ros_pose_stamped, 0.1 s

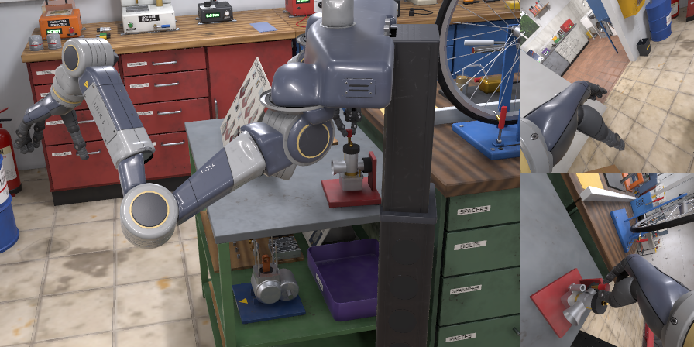R 46 -516 186, -24 31 -92, -79 -61 0, 4, tips 16 32 125, 16 58 126, 6 44 68, -10 41 61, -21 40 55. L 556 200 410, 5 -8 -100, -98 19 -7, 96, tips 15 12 123, 21 -106 124, 4 -106 125, -13 -107 122, -28 -104 102. Base. Camera -88 1302 900, 20 -89 -42, -98 -20 -4
right_pose: {position: {x: 0.0459, y: -0.5156, z: 0.1856}, orientation: {x: -0.879, y: 0.434, z: 0.178, w: 0.088}}
right_gripper: {position: 0.0038}
right_thumb: {thumb_x: 0.0157, thumb_y: 0.0321, thumb_z: 0.1250}
right_index: {index_x: 0.0160, index_y: 0.0580, index_z: 0.1257}
right_middle: {middle_x: 0.0065, middle_y: 0.0438, middle_z: 0.0684}
right_ring: {ring_x: -0.0097, ring_y: 0.0409, ring_z: 0.0607}
right_little: {little_x: -0.0212, little_y: 0.0402, little_z: 0.0549}
left_pose: {position: {x: 0.5555, y: 0.1996, z: 0.4096}, orientation: {x: 0.634, y: -0.772, z: 0.048, w: 0.007}}
left_gripper: {position: 0.0960}
left_thumb: {thumb_x: 0.0151, thumb_y: 0.0120, thumb_z: 0.1231}
left_index: {index_x: 0.0211, index_y: -0.1057, index_z: 0.1242}
left_middle: {middle_x: 0.0040, middle_y: -0.1062, middle_z: 0.1253}
left_ring: {ring_x: -0.0125, ring_y: -0.1069, ring_z: 0.1215}
left_little: {little_x: -0.0281, little_y: -0.1044, little_z: 0.1022}
base: {forward: 0.0000, left: 0.0000, turn_left: 0.000}

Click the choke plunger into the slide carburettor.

right_pose: {position: {x: 0.0467, y: -0.5146, z: 0.1784}, orientation: {x: -0.877, y: 0.436, z: 0.176, w: 0.098}}
right_gripper: {position: 0.0000}
right_thumb: {thumb_x: 0.0166, thumb_y: 0.0380, thumb_z: 0.1237}
right_index: {index_x: 0.0168, index_y: 0.0525, index_z: 0.1240}
right_middle: {middle_x: 0.0064, middle_y: 0.0437, middle_z: 0.0682}
right_ring: {ring_x: -0.0099, ring_y: 0.0405, ring_z: 0.0612}
right_little: {little_x: -0.0209, little_y: 0.0402, little_z: 0.0548}
left_pose: {position: {x: 0.5556, y: 0.1994, z: 0.4095}, orientation: {x: 0.634, y: -0.772, z: 0.047, w: 0.007}}
base: {forward: -0.0001, left: 0.0001, turn_left: 0.000}
